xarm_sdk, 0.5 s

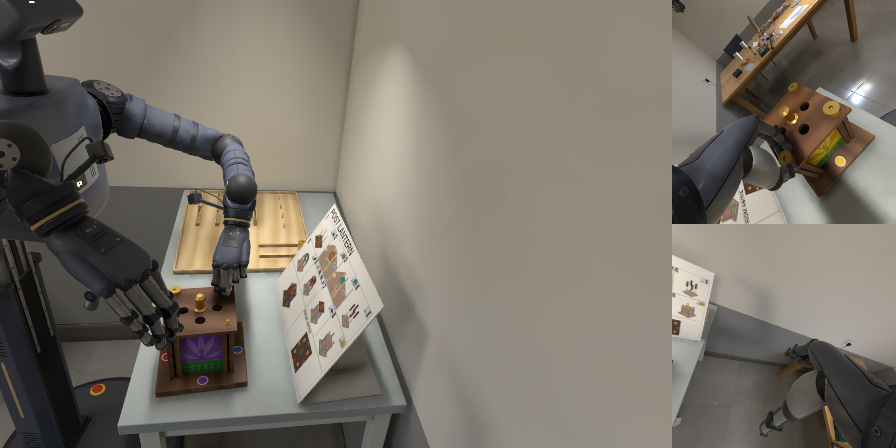R 399 -420 418, 0 0 -100, 97 -26 0, 96, tips 15 -12 123, 21 106 124, 4 106 125, -13 107 122, -28 104 102. L 425 -42 169, 0 1 -100, 2 100 1, 16, tips 17 -32 124, 23 -62 124, 6 -64 125, -9 -40 58, -21 -40 53. Base. Camera 614 -836 817, 5 87 -50, 99 1 11
right.set_servo_cartesian([398.6, -420.0, 417.7, 179.9, -0.1, 75.0])
right.set_gripper_position(850)
right.move_thumb(15.0, -12.1, 123.1)
right.move_index(21.1, 105.7, 124.2)
right.move_middle(4.0, 106.3, 125.3)
right.move_ring(-12.5, 106.7, 121.6)
right.move_little(-28.1, 104.4, 102.2)
left.set_servo_cartesian([424.8, -42.2, 169.2, 179.7, 0.2, 178.9])
left.set_gripper_position(145)
left.move_thumb(17.4, -31.6, 123.9)
left.move_index(23.1, -61.8, 124.4)
left.move_middle(6.2, -64.1, 124.7)
left.move_ring(-9.4, -40.0, 58.4)
left.move_little(-21.1, -40.2, 52.9)
base.move(0.0, 0.0, 0.0)

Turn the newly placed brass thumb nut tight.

right.set_servo_cartesian([399.7, -420.5, 417.2, 179.9, -0.2, 75.0])
right.move_thumb(14.9, -12.0, 123.1)
left.set_servo_cartesian([426.4, -44.0, 170.0, 180.3, 0.1, 120.5])
left.set_gripper_position(17)
left.move_thumb(14.3, -43.5, 120.4)
left.move_index(22.3, -57.1, 122.9)
left.move_middle(6.0, -57.8, 122.4)
left.move_ring(-9.9, -40.5, 57.2)
left.move_little(-21.0, -41.0, 51.8)
base.move(0.2, 0.0, 0.0)
